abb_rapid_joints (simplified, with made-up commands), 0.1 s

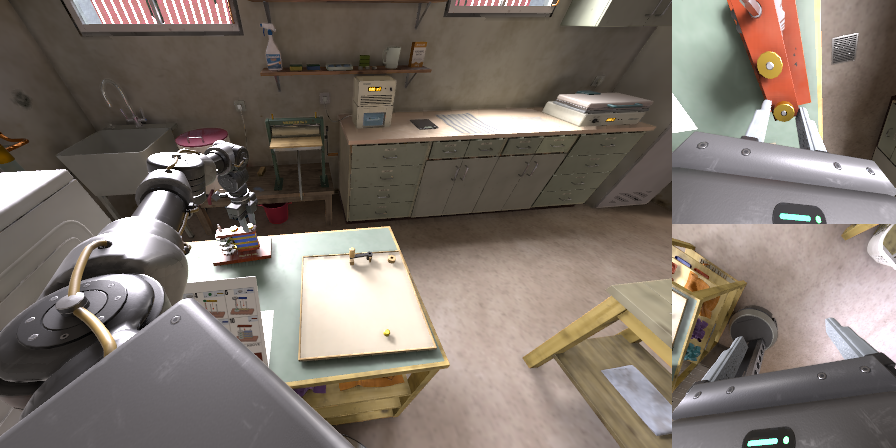R joints -26 135 18 109 -61 32 135, 449 -468 1202, 0 0 -100, 0 -100 0, 110. L joints 80 60 -99 38 -75 10 -2, 474 703 948, 0 0 -100, 95 31 0, 36. Torso joints 840. Base. Head 35 41. Camera 119 48 1543, 61 43 -66, 57 -82 0
T_ROB_R: MoveAbsJ [-26.2,134.6,18.1,109.0,-60.9,31.6,135.1], v10, fine, tool0;
T_ROB_R: g_MoveTo 110.0;
T_ROB_L: MoveAbsJ [80.3,60.1,-98.7,37.9,-75.3,10.3,-2.3], v10, fine, tool0;
T_ROB_L: g_MoveTo 35.7;
Set_torso [839.7];
Set_base [0.0,0.0,0.0];
Set_head [35.0,41.5];

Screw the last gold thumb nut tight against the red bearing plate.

T_ROB_L: MoveAbsJ [80.1,59.7,-98.2,36.9,-75.7,10.1,25.3], v40, fine, tool0;
